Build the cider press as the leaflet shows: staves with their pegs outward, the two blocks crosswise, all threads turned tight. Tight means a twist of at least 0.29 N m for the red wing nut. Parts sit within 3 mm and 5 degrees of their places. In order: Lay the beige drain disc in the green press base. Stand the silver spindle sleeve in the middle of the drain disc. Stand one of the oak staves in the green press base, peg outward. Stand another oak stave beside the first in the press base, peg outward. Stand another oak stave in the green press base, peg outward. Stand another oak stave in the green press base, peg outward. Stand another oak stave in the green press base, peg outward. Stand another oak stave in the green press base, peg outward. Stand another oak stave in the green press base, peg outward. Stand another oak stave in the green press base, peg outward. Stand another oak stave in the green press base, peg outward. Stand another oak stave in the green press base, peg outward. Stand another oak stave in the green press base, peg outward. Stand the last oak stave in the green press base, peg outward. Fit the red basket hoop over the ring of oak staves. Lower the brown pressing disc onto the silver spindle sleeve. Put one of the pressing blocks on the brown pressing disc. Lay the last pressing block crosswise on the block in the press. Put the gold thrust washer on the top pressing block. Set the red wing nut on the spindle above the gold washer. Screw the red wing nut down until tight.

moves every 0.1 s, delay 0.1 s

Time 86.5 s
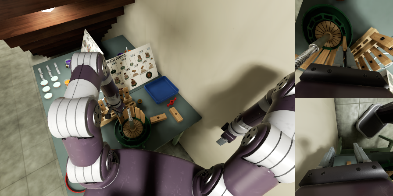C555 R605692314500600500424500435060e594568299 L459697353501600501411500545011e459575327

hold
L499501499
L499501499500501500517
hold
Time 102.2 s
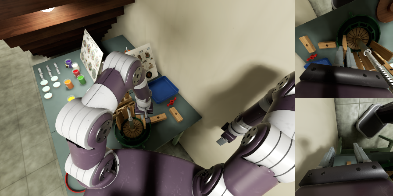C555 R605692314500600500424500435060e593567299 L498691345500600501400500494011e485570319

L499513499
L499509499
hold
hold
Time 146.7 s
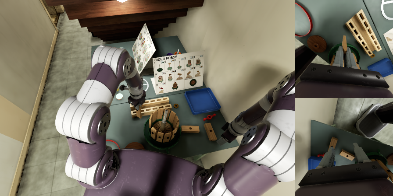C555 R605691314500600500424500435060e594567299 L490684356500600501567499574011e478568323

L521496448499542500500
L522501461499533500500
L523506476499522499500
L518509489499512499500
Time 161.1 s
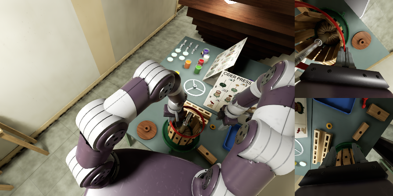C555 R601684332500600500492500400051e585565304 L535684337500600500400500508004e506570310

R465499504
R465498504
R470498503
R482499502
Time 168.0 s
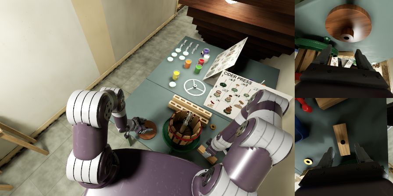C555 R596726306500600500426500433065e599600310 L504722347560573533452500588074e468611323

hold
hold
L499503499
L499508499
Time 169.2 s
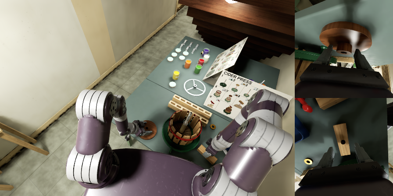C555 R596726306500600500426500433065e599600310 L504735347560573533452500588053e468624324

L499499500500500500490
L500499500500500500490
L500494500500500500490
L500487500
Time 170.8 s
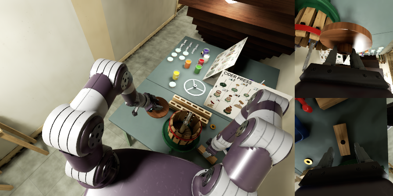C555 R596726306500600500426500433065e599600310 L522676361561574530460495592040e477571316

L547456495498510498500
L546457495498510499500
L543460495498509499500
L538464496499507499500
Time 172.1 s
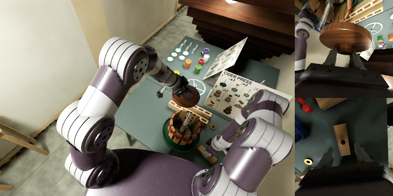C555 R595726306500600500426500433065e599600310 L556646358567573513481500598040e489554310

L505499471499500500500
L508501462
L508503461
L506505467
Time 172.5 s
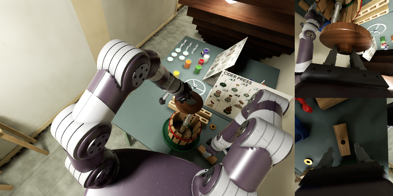C555 R595726306500600500426500433065e599600310 L559646347567573513481500598040e490552304

L503509479
L501512490
L499514497
L498516499
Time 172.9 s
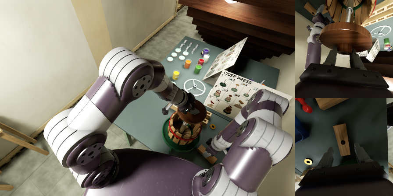C555 R595726306500600500426500433065e599600310 L561651338567573512481501598040e492554300

L498522499
L498530499
L498539499
L498544499
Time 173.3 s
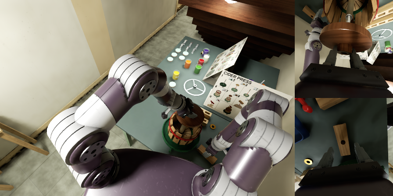C555 R595726306500600500426500433065e599600310 L561661337567573512482501598040e495562303

L498543499
L498538499
L498525499
L498513499
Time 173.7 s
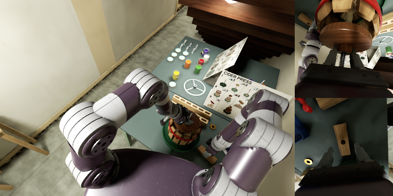C555 R595726306500600500426500433065e599600310 L561680337567573511482501598040e500577308

L498505499
hold
hold
hold
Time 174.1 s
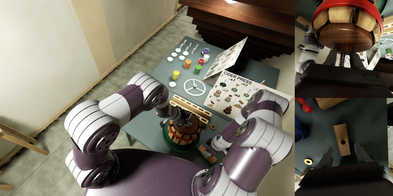C555 R595726306500600500426500433065e599600310 L561684337567573512482501598040e500580309

L499499499500500500534
hold
hold
hold
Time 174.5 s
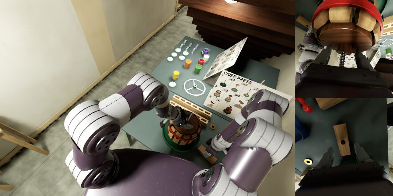C555 R595726306500600500426500433065e599600310 L561684337567574512482501598074e501580309

R499500499 L498499499
R501502498 L495496498
R503505497 L491491498
R502511496 L484482497
R502516496 L477476497
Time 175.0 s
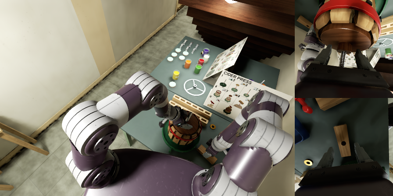C555 R596728306500600500426500433065e600601309 L559683337567574512482501598074e499578308

R501517498 L469476503501497500500
R499516499 L463479511501492500500
R499512499 L456486522501487500500
R499507499501500499460 L451492532501483501500
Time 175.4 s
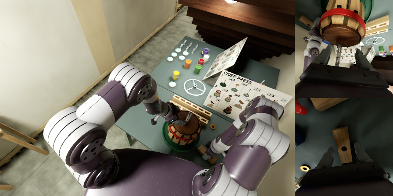C555 R597736305500600500426499433065e601609309 L546673339566573517476500597074e490568306

R499502500501501499460 L448495538501481501500
R499499500500500500460 L447497540500479500500
R499499500500500500490 L449498537499480500500
R499499499500500500490 L454498533499483500500
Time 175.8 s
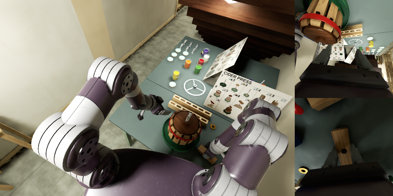C555 R597738305500600500426500433040e602611309 L525670354559573534451499587074e479565309

R499499499500500500490 L466498524499487500500
R500498499 L479499514500492500500
R500494499 L490499507
R499487499 L496499502500498501500
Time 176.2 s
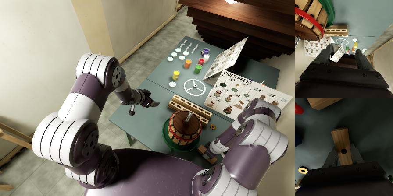C555 R597738305500600500426500433040e602611309 L510670365552573543435501576074e472565312

R499477499
R500468500
R499462500
R499458499
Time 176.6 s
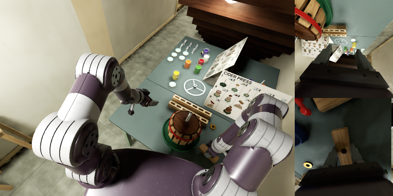C555 R597729305500600501426500433040e601602308 L509670365551574544434501575074e472565312

R499456499
R499457499e496476496 Le497506488
R499457500
R498456500
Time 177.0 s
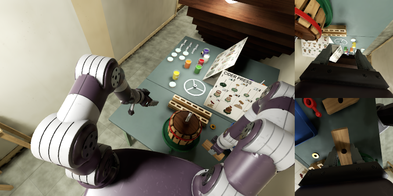C555 R597710305500600501426501433040e599583306 L509670366551574544434501575074e472566310

R492455502500498500500
R485455505499497500500 L499499499
R475455510499495500500
R467454513500493500500
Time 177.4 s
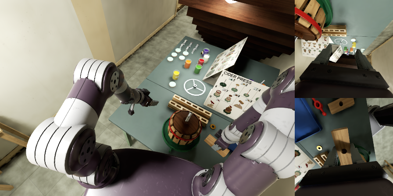C555 R594690306501600501427501432040e590564301 L509670366551574544434501575074e471566309

R464453514499492500500
R462453515499491500500
R461453516500491501500
R461455517500491502500
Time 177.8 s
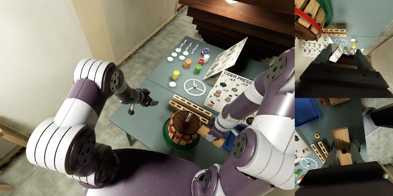C555 R579670312502600500436501423040e571546292 L509670366551574544434501575074e472566309

R465461522499493502500
R470468530500495501500
R477478538
R483487540500500501500
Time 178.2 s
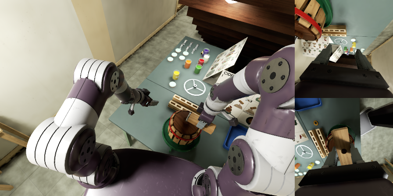C555 R564653322501600500444501417040e559538283 L509670366551574544434501575074e472566309

R490494532500501501500
R495498521501501501500
R498499509
hold
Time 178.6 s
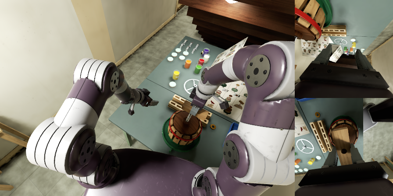C555 R559650335500600500444500417040e557541289 L509670365551574544434501575074e472566308

hold
hold
R500499500
hold
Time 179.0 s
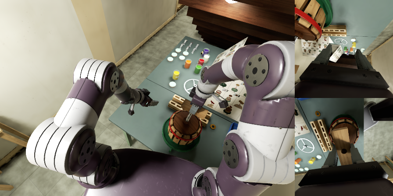C555 R558649337500600500444500417040e557541290 L509670366551574544434501575074e472566309

R500499500
hold
R500499499
hold
hold
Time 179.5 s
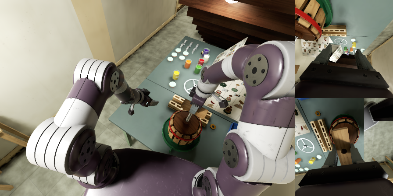C555 R559650337500600500444500417040e557541290 L509670366551574544434501575074e472566309

R499502499
R498506499
R497509499500499501500
R497512499
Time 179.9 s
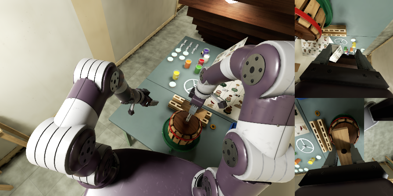C555 R558652337500600500444500417040e557542291 L509670366551574544434501575074e472566309

R498514499
R499517499500499500500
R500524498
R500531498
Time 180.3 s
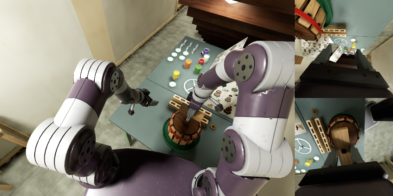C555 R557659337499600500445499416040e557545296 L509670366551574544434501575074e472566309

R500537499
R500537499
R500528499
R500516498
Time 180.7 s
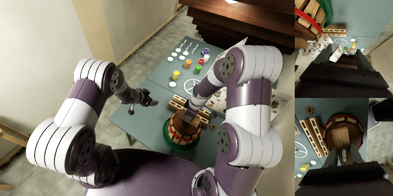C555 R557676337499600499445499416040e557554306 L509670365551574544434501575074e472566308

R500506498
hold
hold
hold
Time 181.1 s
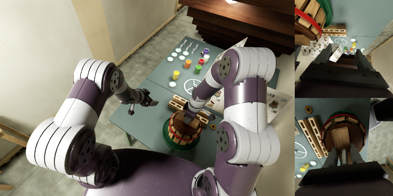C555 R557678337499600500445500416040e557557309 L509670366551574544434501575074e472566309

R500499499500500500500
hold
hold
R500499499
R500500499500500500524
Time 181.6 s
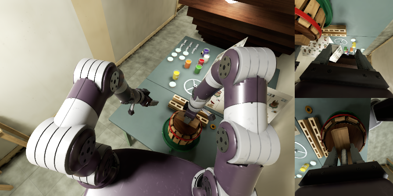C555 R557678337499600500445500416040e557557308 L509670366551574544434501575074e472566308

hold
R500499499
hold
R500497499
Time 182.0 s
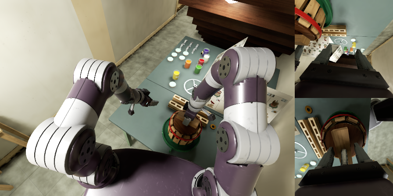C555 R557678337499600500445500416064e557557308 L509670365551574544434501575074e472566308

R500493498
R499485498
R499474499
R501466498499501500500
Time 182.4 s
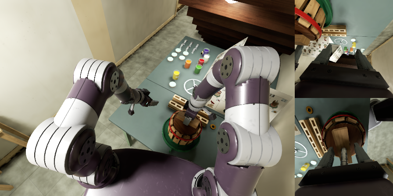C555 R557675337499600501445500416064e557555306 L509670365551574544434501575074e472566308

R504467495499503500500
R509478490500506500500
R517497482500510500500
R524515474499515500500
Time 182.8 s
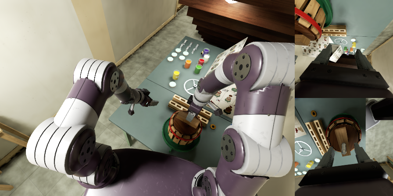C555 R559662335499600501441500419064e558546297 L509670366551574544434501575074e472566309

R530528469499520500500
R533536466500523500500
R533539463500525499500
R532537463500525499500
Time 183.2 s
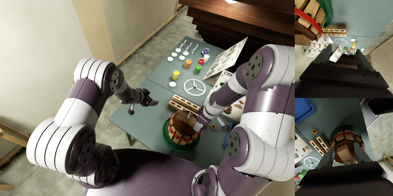C555 R572673323498600500421499439064e568551299 L509670366551574544434501575074e472566309

R531536466500525499500
R531536466500526499500
R531538464501528499500
R530539464501529500500
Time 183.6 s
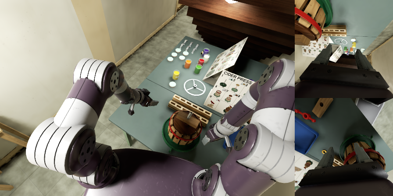C555 R587690308500600500404500473064e584563302 L509670366551574544434501575074e471566309

R532539465500530499500
R532539465499530499500
R532538465499530498500
R531537465499530498500
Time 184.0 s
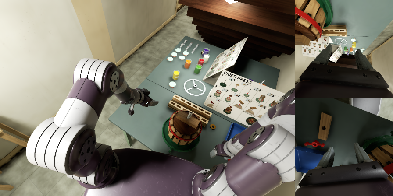C555 R601708293498600500402498518064e606581295 L509670366551574544434501575074e471566309

R529535467500527498500
R526530472500522499500
R518521481499516499500
R510512489499510498500
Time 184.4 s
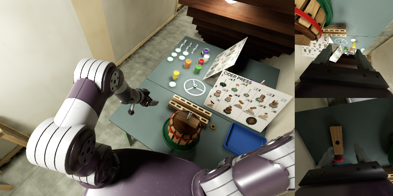C555 R614723279499600500416499555064e620596281 L509670366551574544434501575074e471566309

R504505495
R501501498500501499500
Re448501480
Re448501481
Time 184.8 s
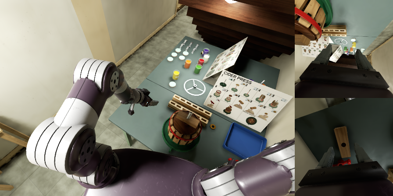C555 R618727276500600500422500562064e622600277 L509670366551574544434501575074e471566309

hold
hold
hold
hold
Re448501481
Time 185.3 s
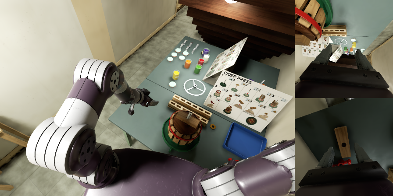C555 R618727276500600500422500562064e622600278 L509670366551574544434501575074e471566309

R498498499
hold
hold
hold
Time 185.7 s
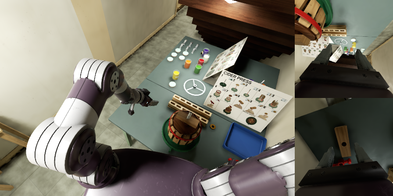C555 R618726277501600500422500562064e610600273 L509670366551574544434501575074e471566309

hold
R500503500e505503503
R499507500e507507503
R499512500e505512502
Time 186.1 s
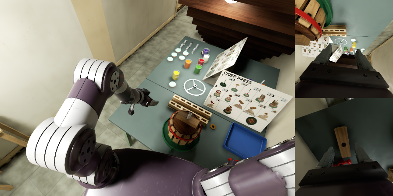C555 R618727277500600500422500562064e610600273 L509670366551574544434501575074e471566309

R500516499
R500517499
R500516500
R500511500500500500500
